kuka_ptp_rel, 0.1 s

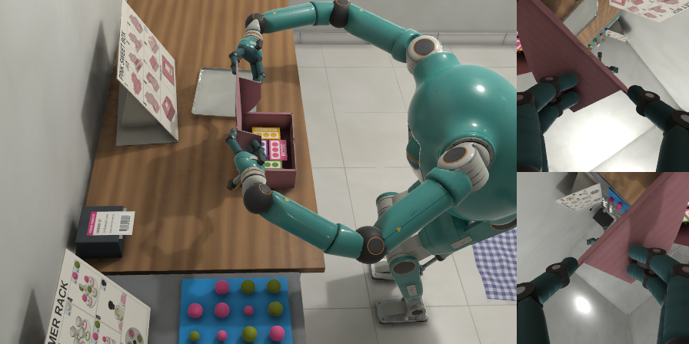R joints 104 72 -65 72 -10 58 -37, 659 -132 1005, 16 98 -14, -71 2 -70, 55, tips 0 -37 146, 12 35 147, -12 35 146. L joints 86 55 -18 69 -51 71 -16, 662 134 1006, 15 -98 -14, 70 1 71, 54, tips 0 36 145, 12 -35 146, -12 -35 146. Torso joints 318. Base. Camera 675 1235 2094, -3 -67 -74, -100 2 3

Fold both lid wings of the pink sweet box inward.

R: PTP_REL {A1 0.20, A2 -0.43, A3 -0.62, A4 -0.96, A5 0.79, A6 0.85, A7 3.13}
R: GRIP(58.4)
L: PTP_REL {A1 0.55, A2 -0.03, A3 -0.72, A4 -1.06, A5 0.89, A6 0.56, A7 3.34}
L: GRIP(58.3)
